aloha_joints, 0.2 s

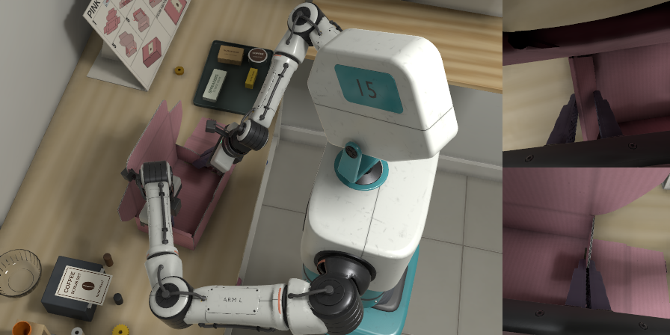R joints 80 45 -116 120 28 -69 101, 482 -191 843, 58 -4 -82, -7 -100 0, 3. L joints 72 14 -83 79 72 -89 60, 488 33 865, 0 -1 -100, -7 -100 1, 27. Torso joints 406. Base. Camera 83 718 2399, 14 -51 -85, -95 -30 2
[1.249, 0.241, -1.450, 1.380, 1.256, -1.545, 1.053, 0.21, 1.404, 0.781, -2.023, 2.098, 0.484, -1.197, 1.770, 0.02, 0.406, 0.000, 0.000, 0.000]

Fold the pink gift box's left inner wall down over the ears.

[1.242, 0.239, -1.454, 1.370, 1.252, -1.539, 1.047, 0.18, 1.394, 0.779, -2.030, 2.089, 0.479, -1.191, 1.773, 0.02, 0.405, 0.000, 0.000, 0.000]
